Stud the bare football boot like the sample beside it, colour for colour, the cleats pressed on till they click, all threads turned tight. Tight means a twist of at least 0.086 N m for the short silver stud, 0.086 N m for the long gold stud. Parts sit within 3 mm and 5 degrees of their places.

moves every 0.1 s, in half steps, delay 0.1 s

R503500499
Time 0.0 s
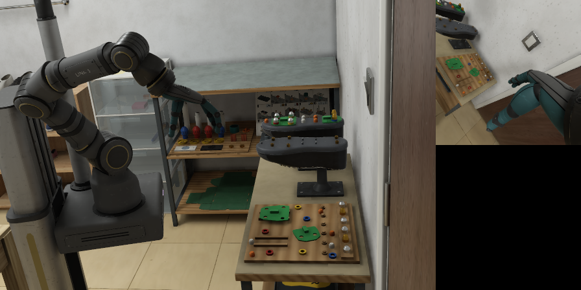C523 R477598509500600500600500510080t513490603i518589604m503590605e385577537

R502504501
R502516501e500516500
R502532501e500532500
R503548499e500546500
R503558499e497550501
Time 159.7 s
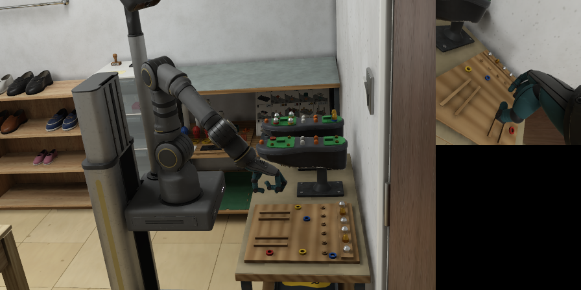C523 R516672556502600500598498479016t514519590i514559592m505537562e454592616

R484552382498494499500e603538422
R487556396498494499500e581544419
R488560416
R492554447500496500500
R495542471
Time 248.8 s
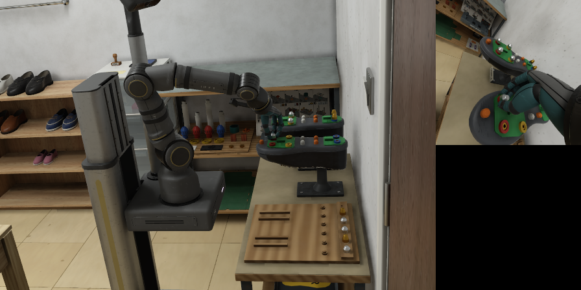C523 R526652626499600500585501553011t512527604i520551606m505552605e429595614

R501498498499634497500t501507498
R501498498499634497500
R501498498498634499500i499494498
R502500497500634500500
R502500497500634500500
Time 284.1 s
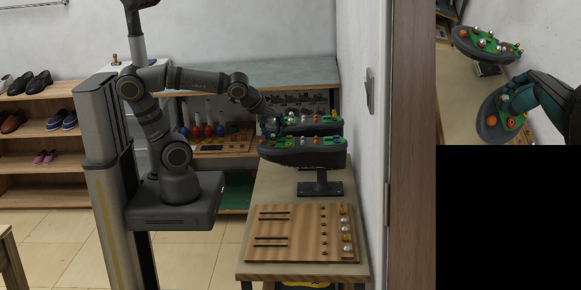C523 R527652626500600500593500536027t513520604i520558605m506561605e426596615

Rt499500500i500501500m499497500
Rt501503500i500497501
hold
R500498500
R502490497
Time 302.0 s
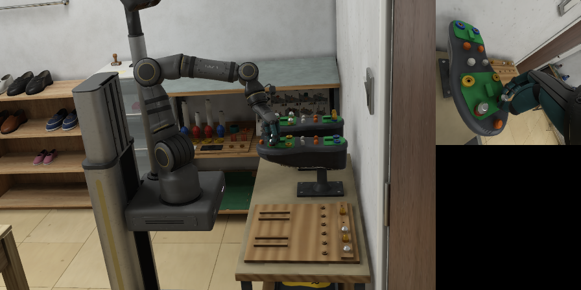C523 R525651615499600500557501418016t513525605i521554606m506554605e431597644

R501496498501366498500i500503500
R501498498501368498500
R501498496500368500500t500499500
R501502496500368500500
R502502497500366500500
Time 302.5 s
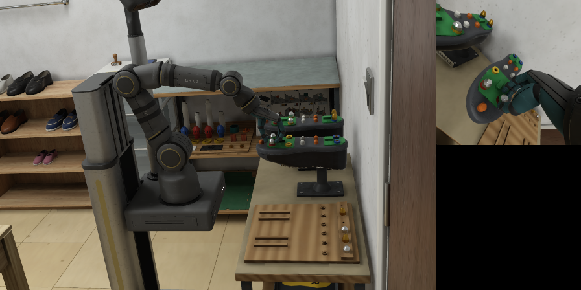C523 R525651615499600500600501507020t512523605i521557606m506555605e422597623

R502502497500366500500i499500500
R503502495501366498500m500501501
R502502497501366498500t500503500i500496500m500498501
R502502497501366498500t500505500i500494500m500496500
R504502498499374497500t500505500i500493500m500494500
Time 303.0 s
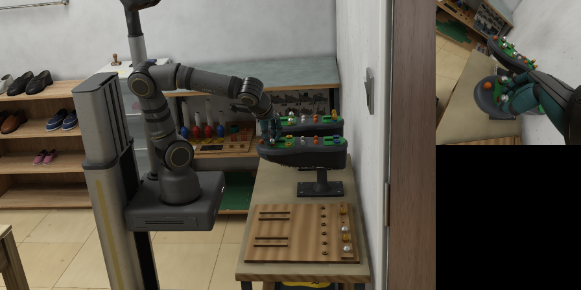C523 R525651614499600500545500589016t513525605i520554606m506554606e443593614

R503500499501412498500t500505500i500493500m500494500
R501500498500464500500t500501499i500498499m500499499
R498500499500534500500t500506498i499496498m500499499
R498502496499588502500t501510497i499496498m500499498
R498500499500620500500e356512435
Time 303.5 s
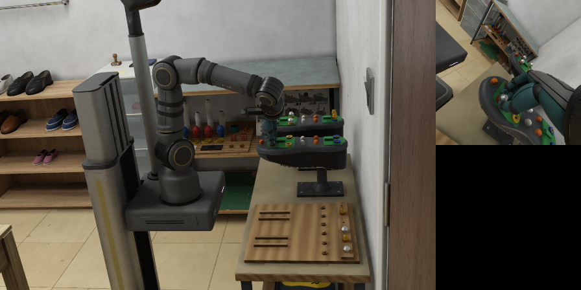C523 R525652614499600500531501595012t512526604i520551605m506551605e448592616

R500498500500630500500m500497499
R500498500498634499500i499495499
R500498500498634499500
R500498500498636496500t503508498
R500500500499634497500
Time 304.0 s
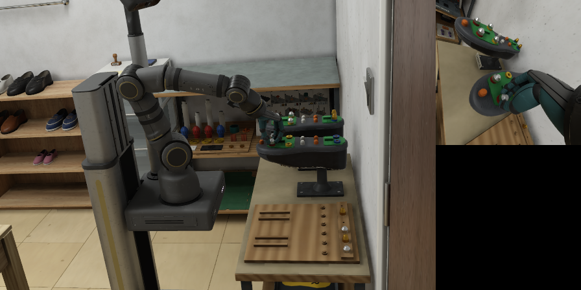C523 R525652614499600500597501523011t511527604i521551606m506552605e424596619

R503500499498634499500
R503500499498634499500
R503500499498636499500
R501500498498634499500
R502500497498634499500
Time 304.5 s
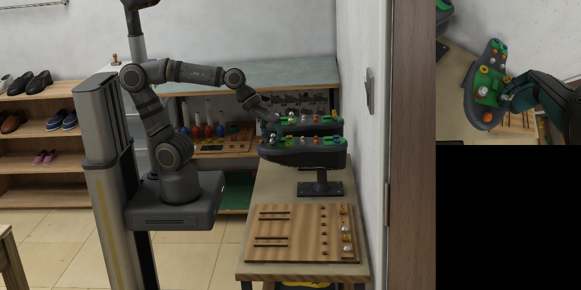C523 R525652615499600500576501435011t512528604i521551606m506552606e425597638

R504500498498626499500t502506499i499496499
R503500499499588497500t500502500i500499500m500499500
Rt499500500i500501500m500501500
R501500498501512498500t500500499i500502500m500502500
Rt500499500i500503500m500503500
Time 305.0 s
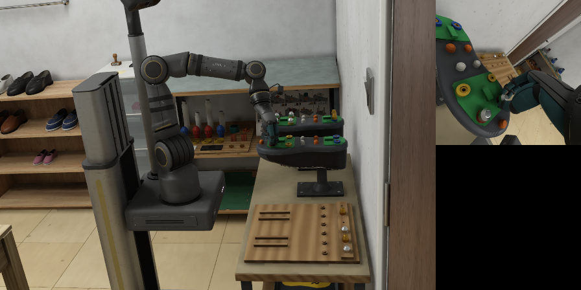C523 R525652615500600500516500401014t512526605i521552606m506553606e440595643

Rt501498500i500503500m500503500
Rt501497500i500504500m500504500
Rt501497500
Rt500498500i500503500m500501500
hold
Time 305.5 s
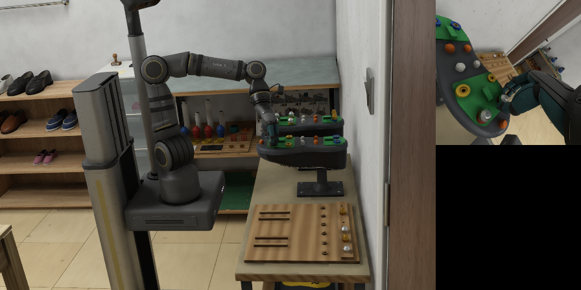C523 R525652615500600500516500401022t512522605i521557606m506557605e440595643

Ri499500500
Ri499499499
R502500497
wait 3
R500500500500454500500
R500500500502408501500
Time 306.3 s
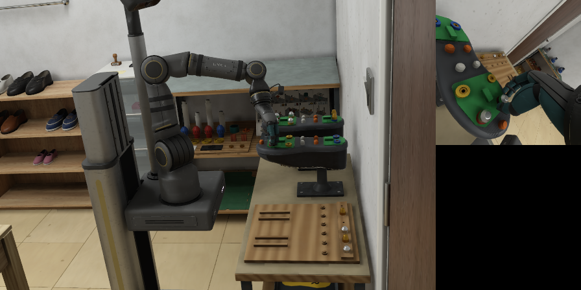C523 R525652614500600500523500403022t512522605i520556605m506556605e439595643

R498496499500376500500
R499496497500368500500
R499496497500368500500
R499498497500366500500
R501498496500366500500
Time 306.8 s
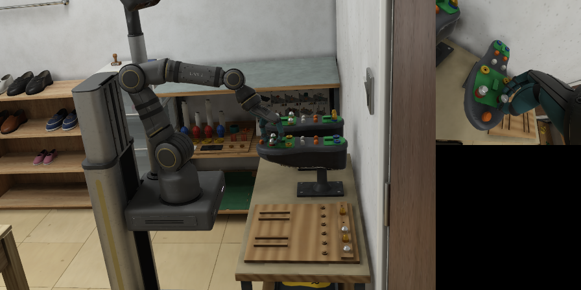C523 R525651615499600501594501466022t512522605i520556605m506556605e422597632

R501500496500366500500
R503502495500368500500
R502504497500366500500
R502504497501366498500
R502502497501366498500t500504500i500498500m500497500
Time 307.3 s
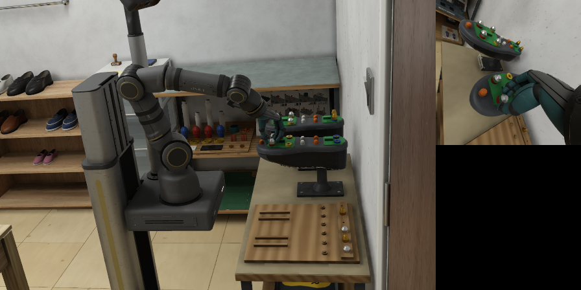C523 R525651615499600500577501564022t512522605i520556605m506556605e431595612

R502502497501366498500t500506500i500496500m500494500
R504502498499374497500
R503500499499412497500t500506500i500496500m500494500
R500500500501464498500t500501499i500495500m500500499
R497500498500534500500t500505499i500499500m499498499
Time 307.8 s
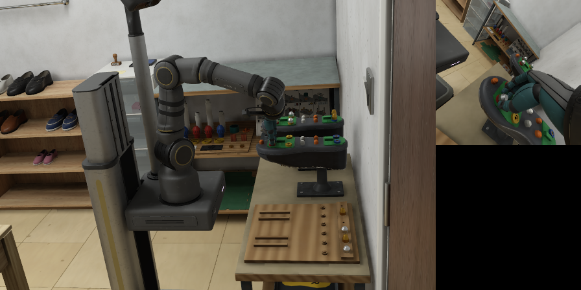C523 R525652614500600500509500600013t513526605i520552605m506551606e456592622

R497502498499588502500t501510497i499498499m499497498e385506427
R499500497500620500500t501511497
R501498498500632500500t502510497i499497498m500495498
R500498500499634497500i500496499
R500498500499636497500t502508498
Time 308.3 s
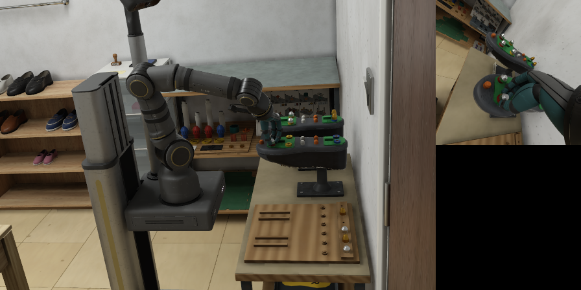C523 R525652614499600500580501560011t512528604i520552605m505551605e430595612

R502498501499634497500
R502498501498634499500
R502498501498634499500
R503498499498634499500
R503498499498634499500
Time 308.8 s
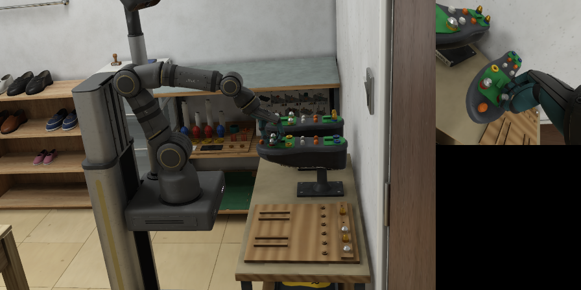C523 R525652614499600500592501462011t512528605i520552605m505551605e423597634

R503500499498634499500
R504500498498634499500
R504498498498626499500t502507498i499497499m500496499
R502498497500588500500t501502500i500499500m500499500
R502498497500536500500t500499500i500501500m500501500
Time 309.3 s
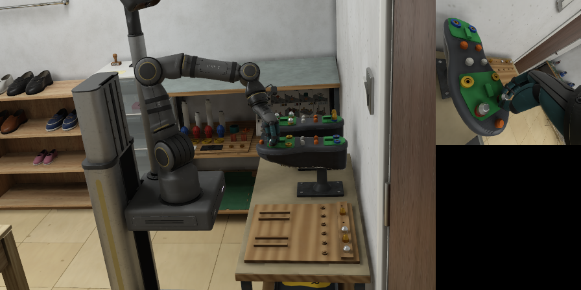C523 R525652615500600500522500402012t511527605i520552605m505551605e439595643

R501498498500468500500t500499500i500502500m500502500
R501498498502414501500t500499500i500503500m500503500
R499498497502380501500t501499500i500504500m500503500
R499496497501368498500t501497500m500503500
R499496497501366498500
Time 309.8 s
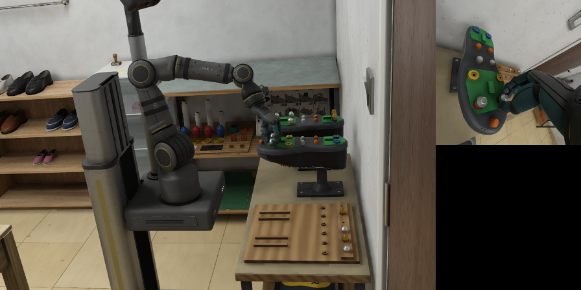C523 R525651615499600500573501431018t512524605i520556605m505555605e427597640

R501496498501366498500
R502498497500368500500
R503502495500368500500
R503502495500366500500
R501504496500366500500
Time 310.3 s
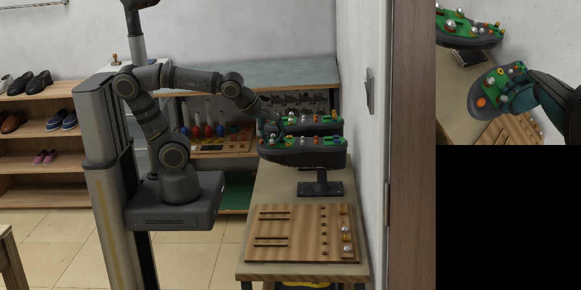C523 R525651615499600501596501527021t512522605i520556605m505556606e424596618

R502504497499366497500
R502504497499366497500t501505500i500497500m500497500
R502502497500366500500t501508500i500495500m500494500
R502500497500374500500
R503500499501412498500t500507500i500495500m500499500
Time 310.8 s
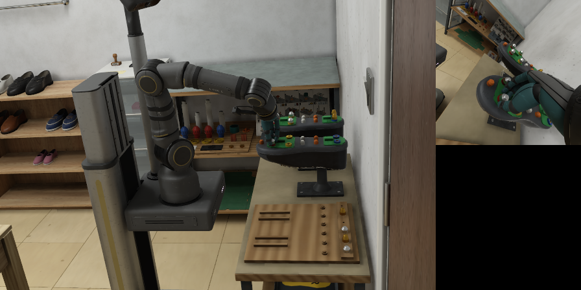C523 R525652614499600500526501596013t513527605i520553605m505552606e450592617

R500500500501464498500t500504499i499499500m500498499
R498502499500534500500t500508497i499497499m500497498
R498502499499588502500t500511496m500495498
R498500499500620500500t500508497m500497499
R500498500499632497500
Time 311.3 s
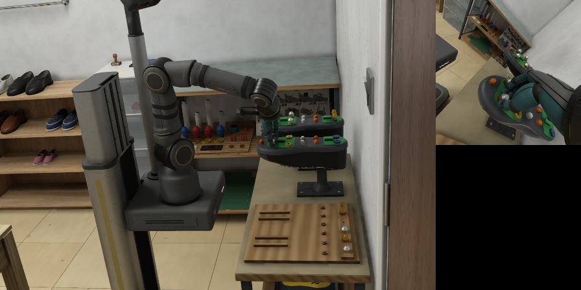C523 R525652614499600500549501587011t512528605i520552605m505552605e441593611

R500498500499634497500t502508498m500496499
R500498500498634499500t502510497i499497499
R500498500498634499500
R503498499498634499500
R503498499498634499500m499495498
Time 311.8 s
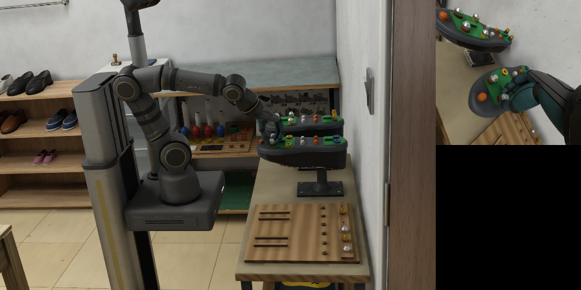C523 R525652614499600500600501502012t512528605i520553605m506552606e422597622

R503500499498634499500i500496499
R503500499499636497500
R504500498499636497500
R504500498498634499500
R504500498498626499500t501507498i499497499m500497499
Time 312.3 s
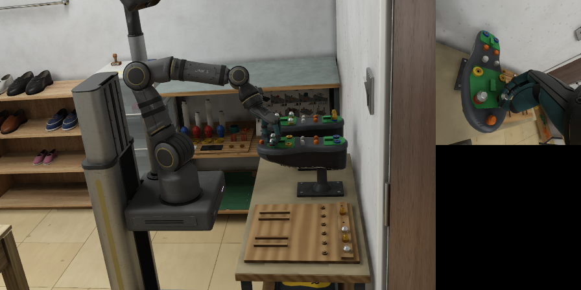C523 R525652615499600500561500421011t512528605i521552605m505551605e427597640

R504498498499588497500t500503500i500499500m500499500
R502498497501536498500t501500500i500501500m500501500
R501498498502466501500t501500500i500502500m500502500
R501498498502412501500t501500499i500503500m500503500
R500498500502380501500t501499499i500504500m500503500
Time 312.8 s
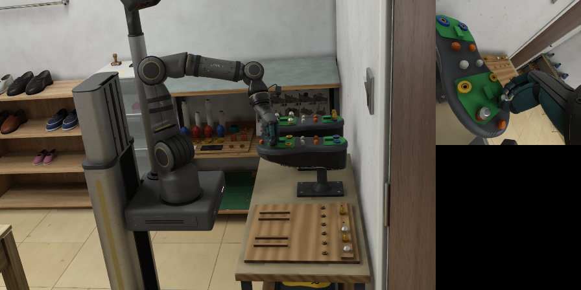C523 R525652615499600500540500408015t512525605i520553605m505552605e435595642

R499496497501368498500t500497499i500504500m500504500
R499498497501366498500i500502500
R501498498500366500500
R501498498500368500500
R502500497500368500500
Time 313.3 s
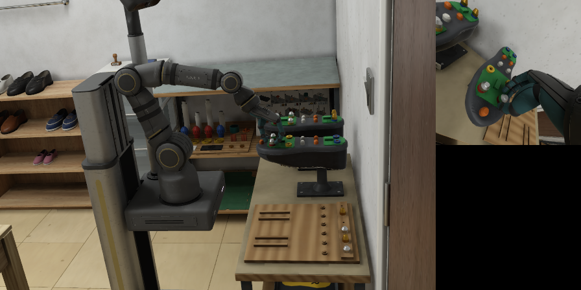C523 R525651615499600500599501486021t512522604i520556605m505556605e421597627

R503502495500366500500t501500500m501500500
R502504497500366500500
R502504497500366500500
R502502497501366498500t500502500i500498500m500497500
R502504497501368498500t500504500i500495500m500495500
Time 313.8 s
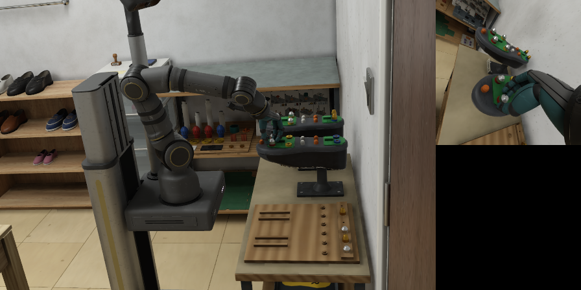C523 R525652615499600500570501571021t513522604i520556605m506556605e431595611

R502502497501376498500m500495500
R503500499501412498500t500504500i500495500m500495500
R502498501499454497500t500503500i500495500m500501500
Rt500501500i499499500m500499500
Rt500505498i499498499m500498499
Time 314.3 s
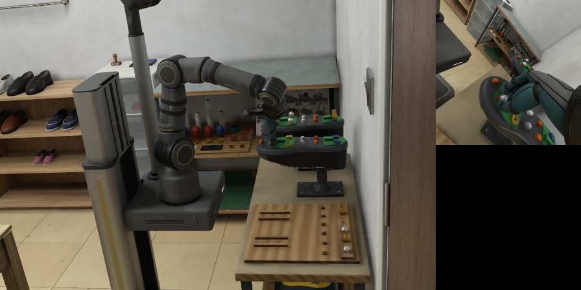C523 R525652615501600500507500600014t513525605i521551606m506552605e457592623

Rt500507498m500496499
Rt500505499m500497499
Rt501506499i500497499
R499500497499522502500m500497499
R498502496499564502500e411502432
R498500496500604500500
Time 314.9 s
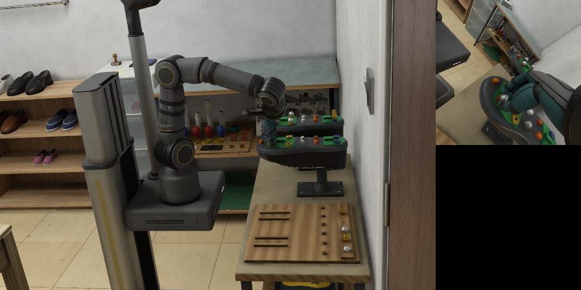C523 R525652614499600500521501598012t513526604i521551605m506551605e452592618

R499498497500626500500t501507498i499497499m499496498
R499498497498634499500m499495498
R501498498498634499500i499496499m499494498
R501496498499634497500
R501498498499634497500
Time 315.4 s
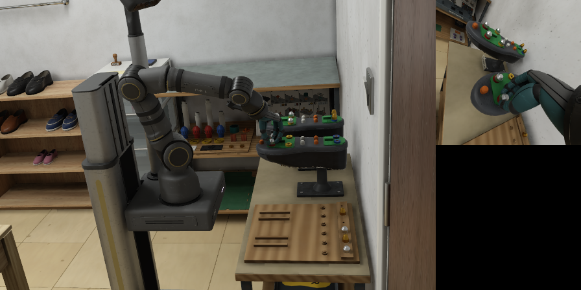C523 R525652614499600500594501535011t513527604i521551605m505551606e425596615

R501498498499634497500
R501498498498634499500
R501498498500634500500
R501500498500636500500
R501500498499636497500
